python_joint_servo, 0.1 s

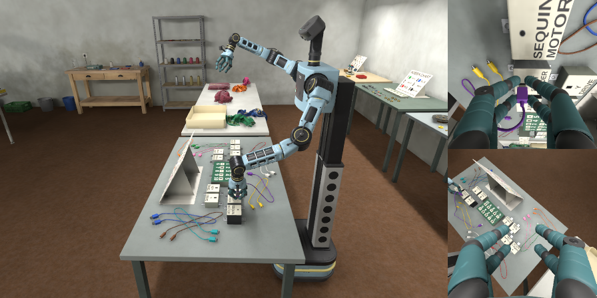R joints 114 64 -89 73 113 -86 59, 571 -361 594, 39 40 -83, 71 -71 0, 40, tips 19 -28 131, 19 28 131, -19 28 131, -19 -28 131. L joints 24 41 -23 56 -113 78 -12, 464 392 96, -1 -33 -94, 100 0 -1, 5, tips 19 11 131, 19 -10 131, -19 -15 132, -19 14 132. Torso joints 902. Base. Camera 468 1534 888, 5 -90 -43, -100 -4 -2
right.servo_j([1.992, 1.111, -1.557, 1.272, 1.966, -1.497, 1.021])
right.gripper.move(0.040)
right.move_thumb(0.019, -0.028, 0.131)
right.move_index(0.019, 0.028, 0.131)
right.move_middle(-0.019, 0.028, 0.131)
right.move_ring(-0.019, -0.028, 0.131)
left.servo_j([0.424, 0.717, -0.407, 0.971, -1.968, 1.361, -0.211])
left.gripper.move(0.005)
left.move_thumb(0.019, 0.011, 0.131)
left.move_index(0.019, -0.010, 0.131)
left.move_middle(-0.019, -0.015, 0.132)
left.move_ring(-0.019, 0.014, 0.132)
torso.move(0.902)
base.move(0.000, 0.000, 0.000)

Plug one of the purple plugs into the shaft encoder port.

right.servo_j([1.992, 1.110, -1.557, 1.271, 1.966, -1.497, 1.021])
right.move_thumb(0.019, -0.029, 0.131)
right.move_index(0.019, 0.028, 0.132)
right.move_middle(-0.019, 0.028, 0.132)
right.move_ring(-0.019, -0.028, 0.132)
left.servo_j([0.433, 0.706, -0.413, 0.945, -1.973, 1.350, -0.224])
left.move_index(0.019, -0.011, 0.131)
left.move_middle(-0.019, 0.024, 0.108)
left.move_ring(-0.019, -0.024, 0.107)
